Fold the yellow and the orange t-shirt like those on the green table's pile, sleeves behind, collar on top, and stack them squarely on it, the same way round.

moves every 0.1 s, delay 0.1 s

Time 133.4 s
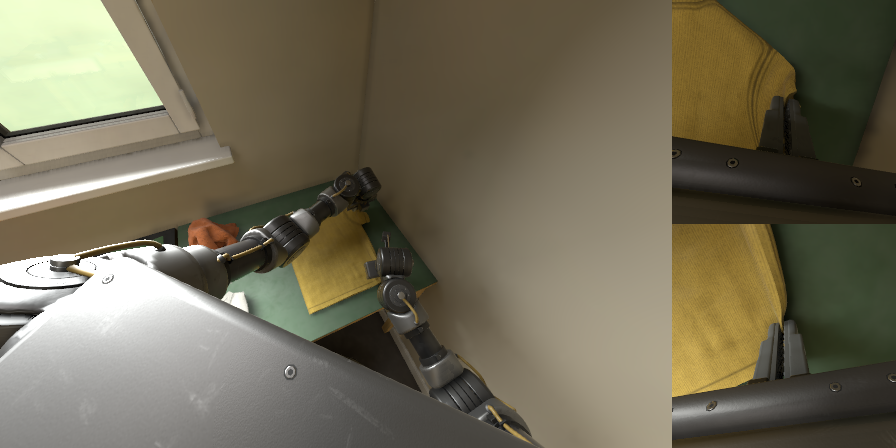C552 R531676337502594534598491518004e561641251 L514669402494594535591491541004e462619328 E522553

R494493497502500495500 L483483492502500495500
R493493497502500495500 L479484491502500495500
R492494496502500495500e516494510 L477486490502500495500
R491494495502500495500 L474488488502500495500
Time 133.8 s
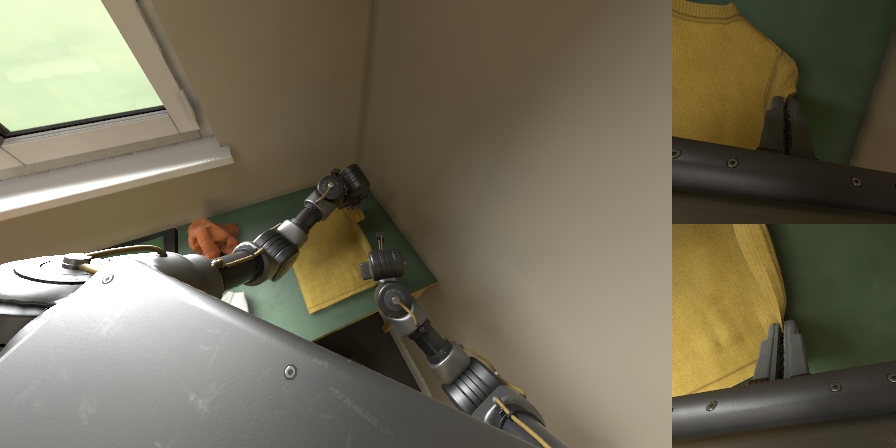C552 R529673336508593536597485518004e566639255 L507664399499593537590485541004e457625324 E522553

R491496495502499495500 L472491487503499495500
R491497495503499494500 L471495487503499495500
R490499495503500494500 L472499488503500494500
R490500496502500495500 L473503488502500494500
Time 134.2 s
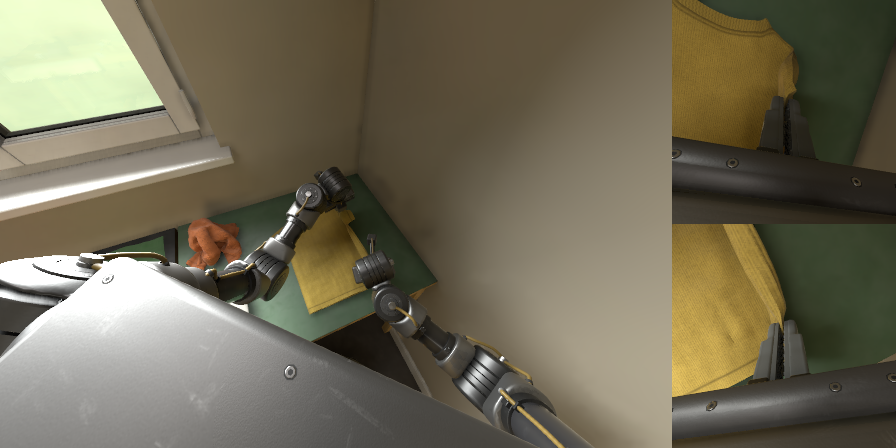C552 R526672334515591540596477518004e571636260 L496660394506591541588476541004e451633314 E522553

R491501496502500495500 L475506488502500495500
R492502496502500495500 L478509490502500495500
R494503497502500495500 L481511491502500495500
R495504497502500496500 L485513493502500496500
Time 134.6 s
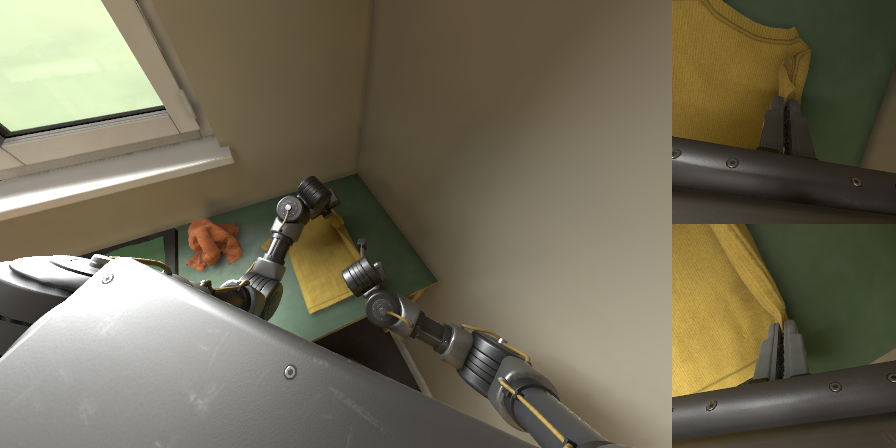C552 R522673333521588543594469516004e573632267 L487663390513589543586468539004e448639303 E522553

R496504497502500496500 L487514494502500496500
R497504498501500496500 L490514496502500497500
R498504499501500497500 L493512496502500497500
R499504499501500497500 L495511498502500497500
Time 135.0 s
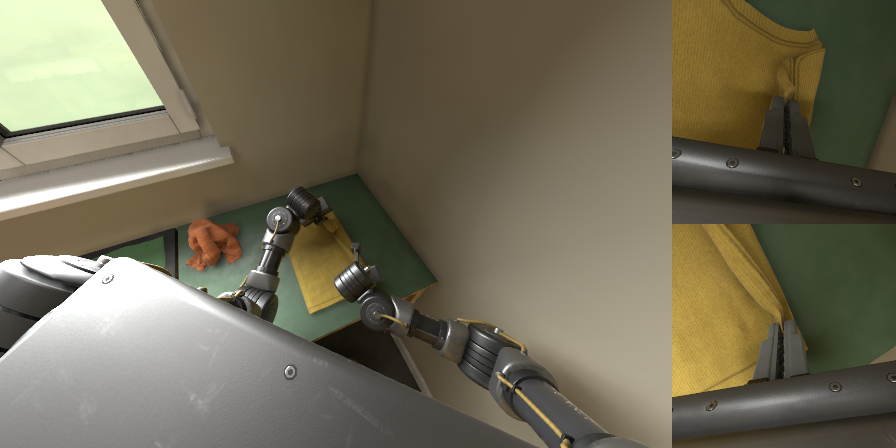C552 R521674332526586545592464516004e573630270 L482668387517587545585463538004e446642295 E522553

R499503499501500497500 L496511498501500497500e493503494
R499503500501500498500 L498510499501500498500
R499503500501500498500 L498508499501500498500
R499503500 L499507500
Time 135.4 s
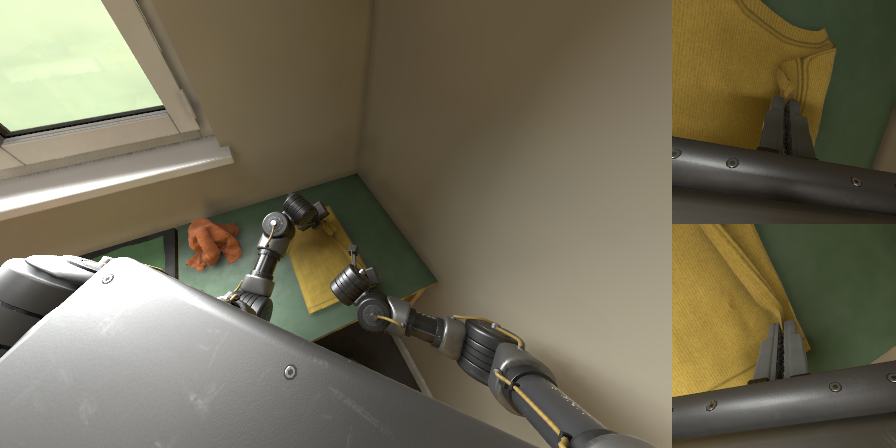C552 R520676332529584546591461515004e572629272 L481672387520586547583460538004e442643293 E522553

R499502499501500499500 L500507499501500498500
R500501499500500499500
hold
hold
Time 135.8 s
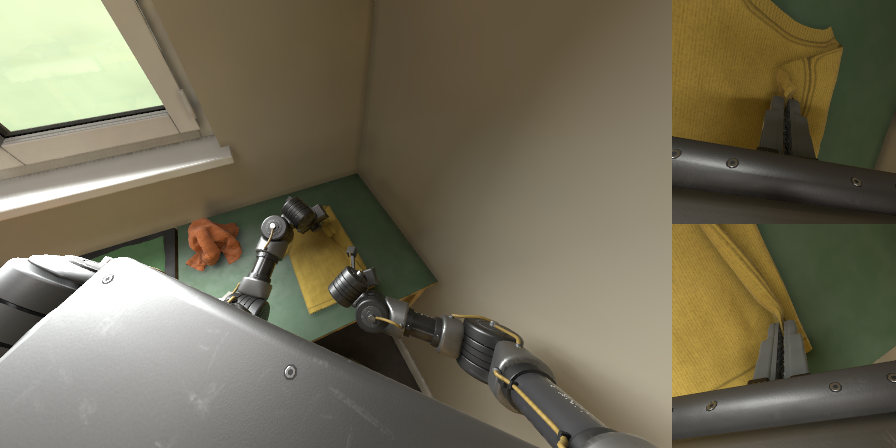C552 R520676332530583547590459515004e572628273 L481674387522585548583458537004e441644292 E522553

hold
hold
R499500499499500503530 L499500500498500503532
R497499499498500506500 L497500499497500506500
R496499498497500508500 L496500499496500508500
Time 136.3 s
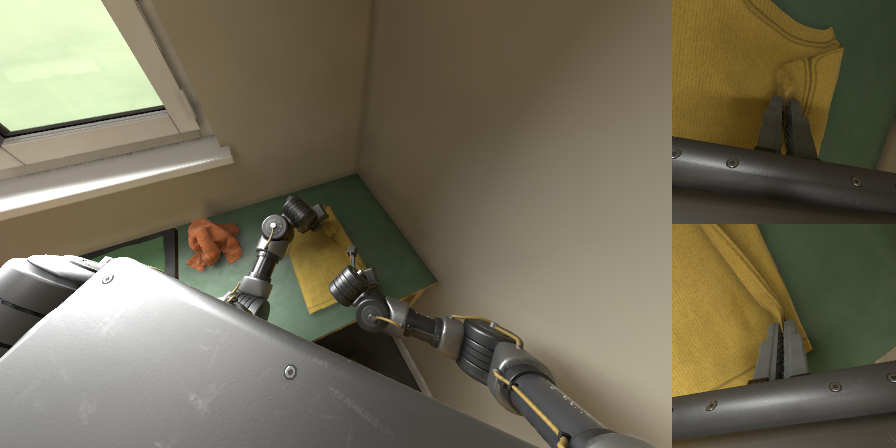C552 R520676332528584546591461515004e572628272 L480674387520586547583460538013e441643292 E522553

R496499498496500509500 L495500497496500509500
R494500497496500510500 L493500496496500510500
R492500496495500511500 L491501494495500511500
R490500495495500511500 L489503494495500511500
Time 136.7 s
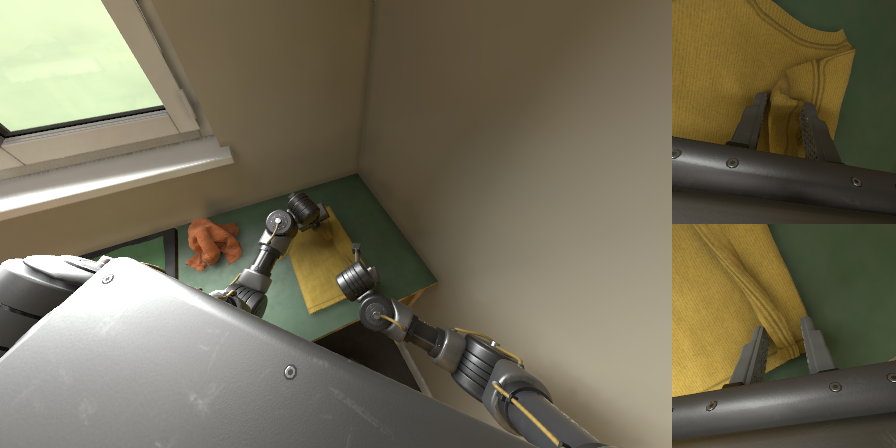C552 R518676331517590541595474517034e570634265 L478675385509590542588473540036e438642296 E522553

R490500495495500510500 L488502493495500511500
R490500496497500507500 L486501493
R490500496 L485500493498500503500
R489499495 L485500492
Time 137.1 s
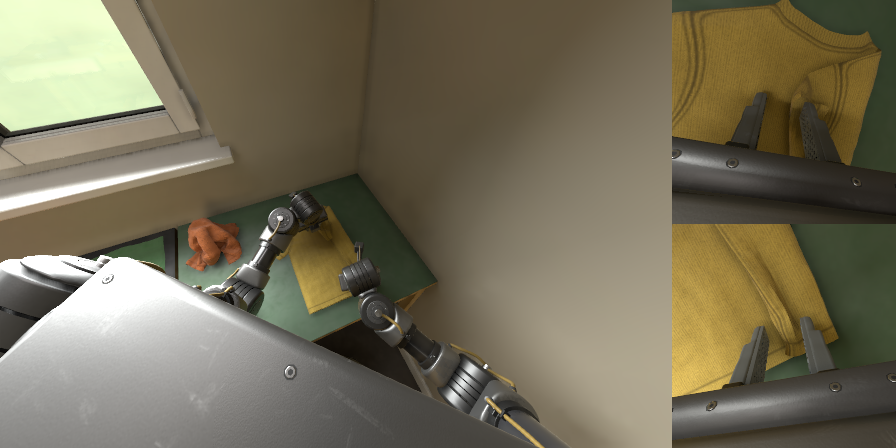C552 R514676329506593535597487518034e564639256 L473675383498593537590485541036e436641299 E522553

R489499494 L485500492
R489499495 L484500492
R489500496 L484500492
R489500495 L484499492
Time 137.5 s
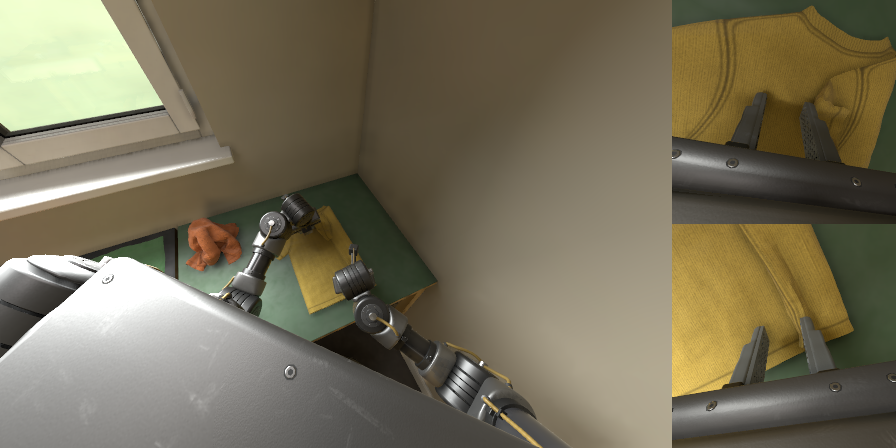C552 R510676327506593536597487518034e562638257 L467675380498593536590486541036e435643294 E522553

R490498495 L485498492
R491492495501500502500 L487492493499500502500
R492485496502500504500 L488486493499500504500
R493480496502500506500 L489481494498500505500
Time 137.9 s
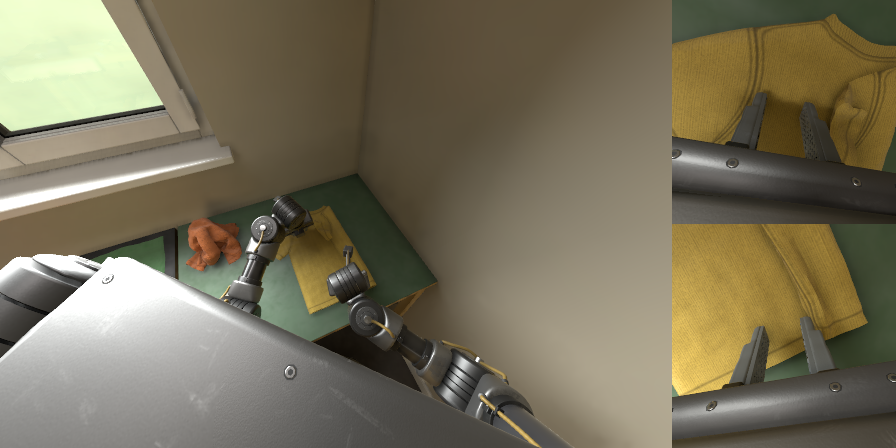C552 R506674325505593536598488518034e561638259 L462673377497593536590487541036e436644290 E522553

R494480496502499506500 L489481493498499505500
R494480495502499506500 L490480494498499505500
R494480496502500505500 L489480494498500505500
R493480496502500505500 L489480494498500505500
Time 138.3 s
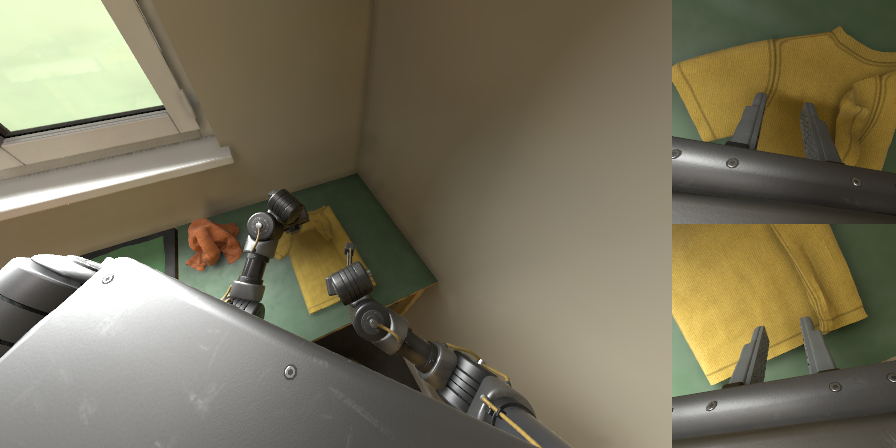C552 R503666324497592539598495518034e562638258 L457666374491594534591494542036e438644290 E522553

R493481496502500505500 L489482494498500505500
R496488497 L493488496498500503500
R499495499501500501500
hold
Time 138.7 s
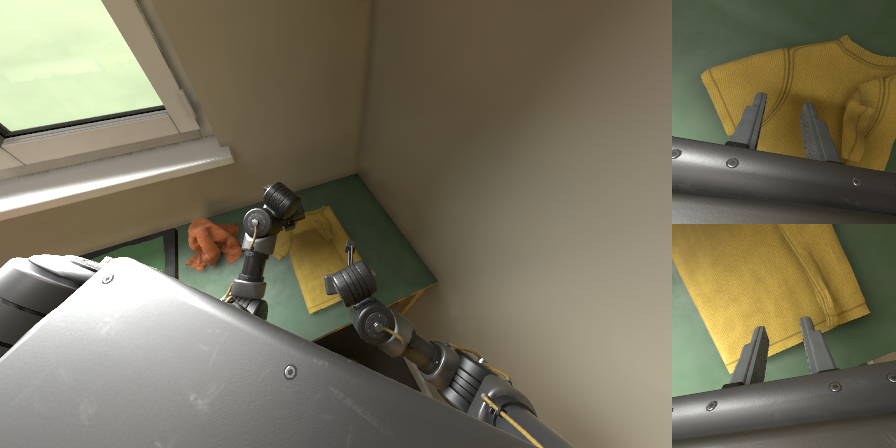C552 R501660322492591541598500518034e563638259 L454660372486594531591500541036e440644291 E522553

hold
hold
L502500500 B500500501
R498500500 L503500500 B500500504
R497500500500499500500 L503500501 B500500507
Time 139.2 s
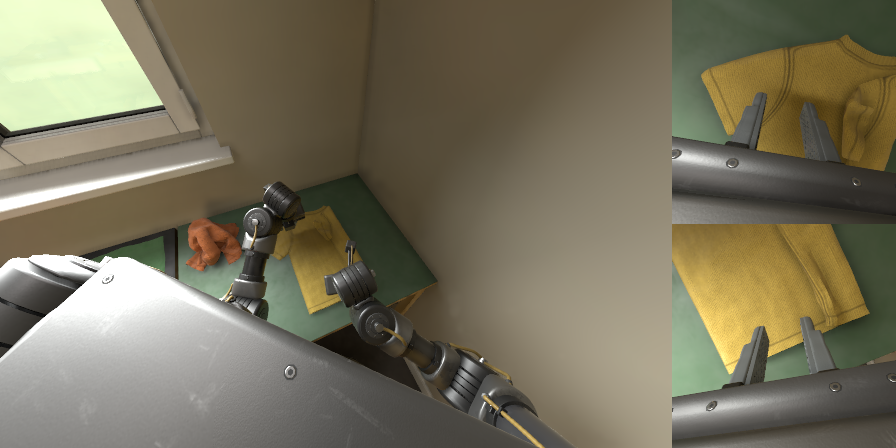C552 R501660322493591541598500518034e563638259 L454660372486594531591500541036e440644292 E522553

R496500500 L504500501500501500500 B500500510
R496500500500499500500 L506500502500502500500 B500500512
R495500500500499500500 L510500502500502500500 B500500514
R496500500500498500500 L512500503500502500500 B500500516
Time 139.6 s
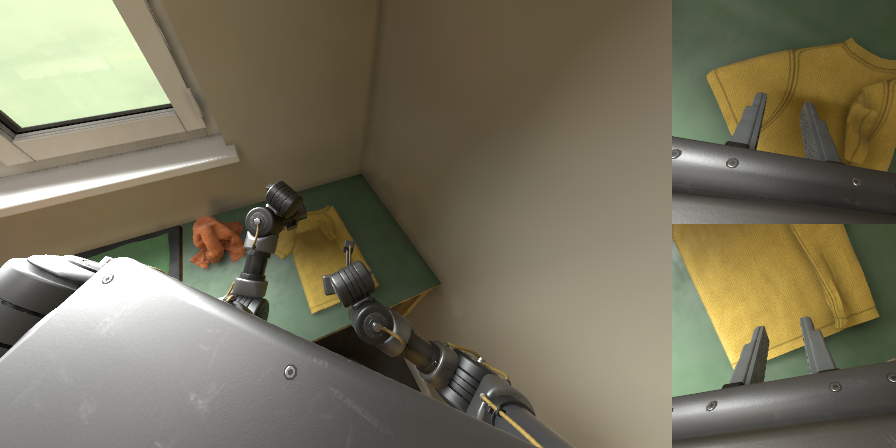C552 R500660322492591541598500519034e562638259 L456660373486594531591500540036e441643292 E522553

R497500501 L515500503500503500500 B500500518
R497499501 L517500503500504500500 B500500519
R496499500500499500500 L519500503500504500500 B500500520
L521500504500504500500 B500500522
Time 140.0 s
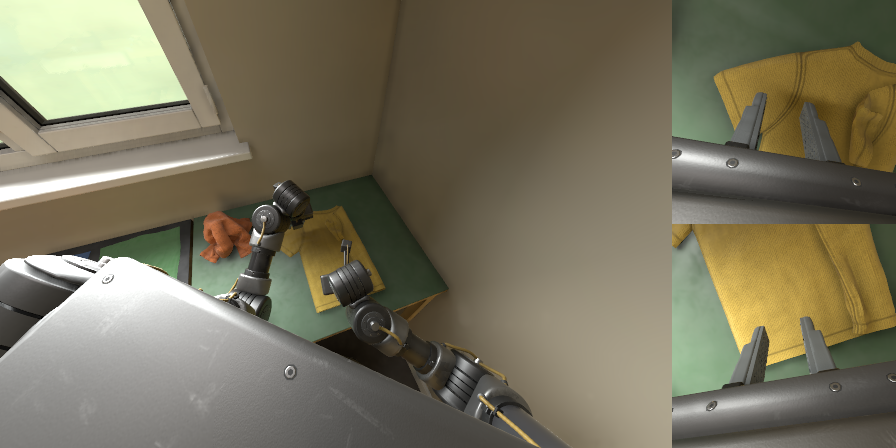C552 R499660323491591541598500521034e561638259 L461660374487594532593500537036e442643294 E522553

R497500500 L523500504500504500500 B500500524
L524500504500504500500 B501500524
R498500500500499500500 L525499503500505500500 B501500523
L526500503500505500500 B500500524
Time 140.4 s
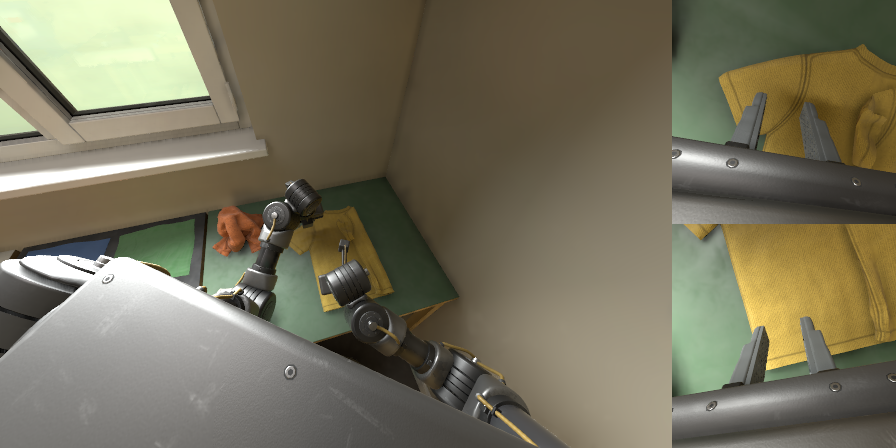C552 R497660323491591541598500522034e560638259 L470660376489594532595500532036e444641298 E522553

L526500503500505500500 B500500524
L525499502500505499500 B500500522
R501500500 L527499501500505499500e514496506 B501500522
R502500500500501500500 L527500501500505500500e513496506 B501500520
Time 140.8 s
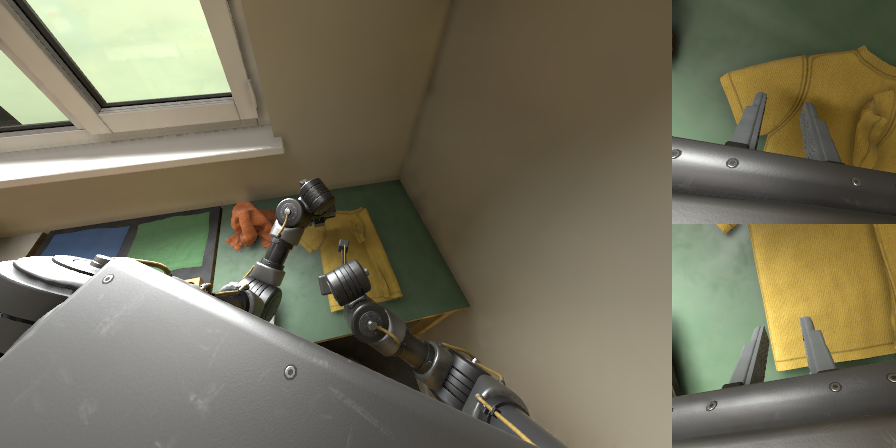C552 R497660323491591541597500523034e559638259 L480660377491594533597500525036e448640301 E522553

R503500500 L526500501500505500500 B500500519
L523500501500505500500 B500500518
R502500499 L520499500500504500500 B500500515
R503500499500501500500 L520500499500504500500 B500500512
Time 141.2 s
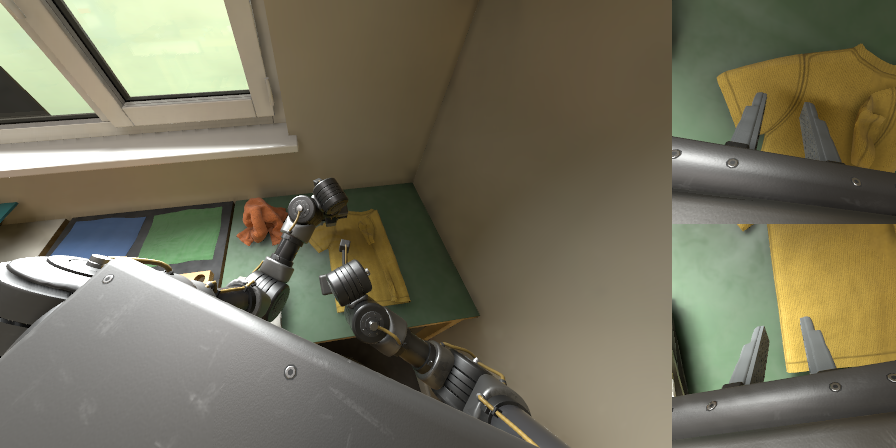C552 R498660323491591541598500522034e560638259 L490660377493594534598500519036e452638303 E522553

R504500500 L519500500500503500500 B500500510
R504499500500501500500 L517500500500503499500 B501500508
R504500500500501500500 L513500499500502499500 B501500506
R504500500500502500500 L509500499500502500500
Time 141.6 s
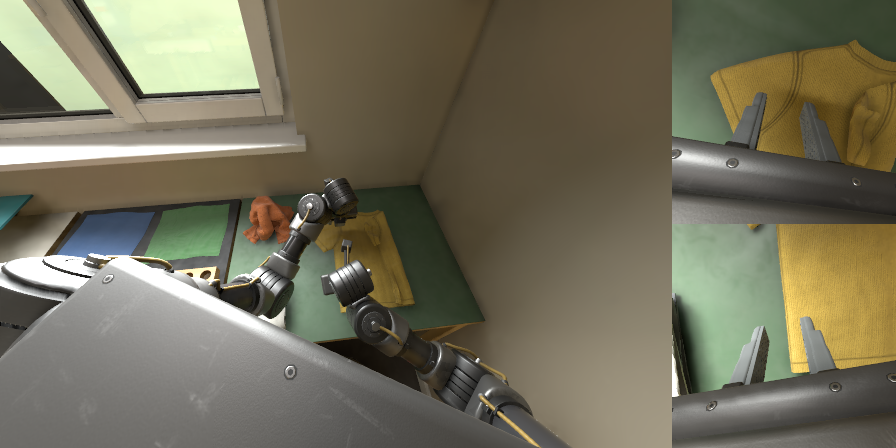C552 R499660323492591541598500521034e561638259 L497660377495594534599500514036e455637306 E522553

R504500499 L507499499500502500500
R504500499 L506499500
R504500499500501500500 L505500500
hold
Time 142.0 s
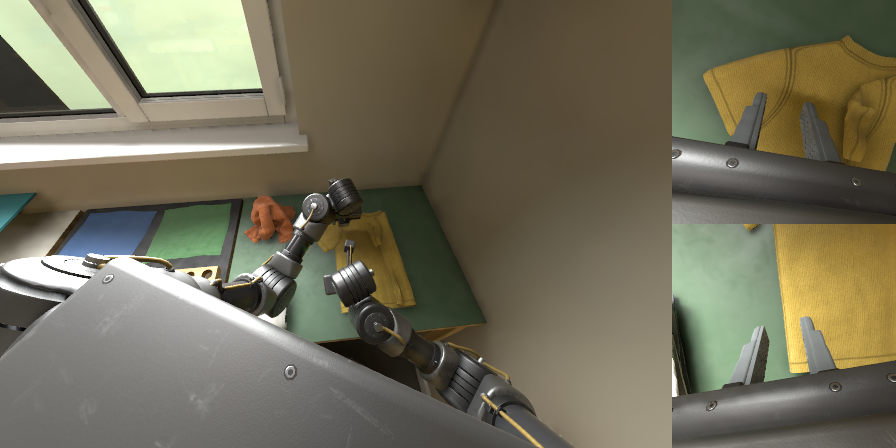C552 R501660322492591541598500519034e563638259 L500660377496594534599500512036e456636306 E522553

hold
hold
R501503497499502500508 L494503499500500500512
R502508493499505500500 L488507499
